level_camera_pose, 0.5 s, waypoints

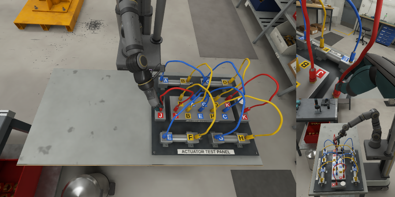R 88 555 242, 50 87 2, 4 0 -100, 1, tips 12 27 105, 14 44 106, 6 36 58. Base. Camera 1482, 5 89 44, 100 -5 0
R522639310550587502504500400001t500500500i500500500m500500500 B500500500

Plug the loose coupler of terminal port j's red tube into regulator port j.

R522638310550587502504500400014t501493499i498514499m500500503
